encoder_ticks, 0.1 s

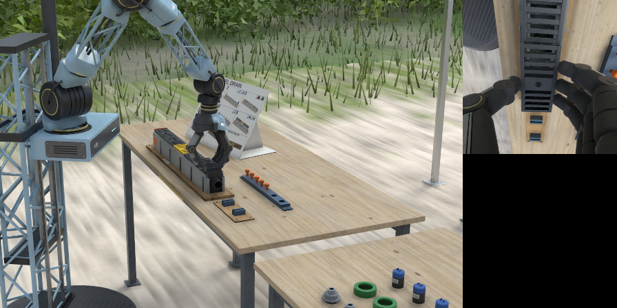R joints 33 36 54 129 -49 40 25, 532 99 110, -2 -1 -100, 85 53 -2, 51, tips 0 -40 176, 30 34 178, 0 34 178, -30 33 178. Torso joints 502. Base. Camera 989 -2410 925, -14 94 -30, 99 15 0
2426,2460,2664,3521,1492,2499,2335,51,0,-40,176,30,34,178,0,34,178,-30,33,178,502,0,0,2048

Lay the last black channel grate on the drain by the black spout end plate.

2419,2464,2655,3521,1484,2493,2341,36,0,-25,173,30,26,176,0,28,177,-30,24,176,502,0,0,2048
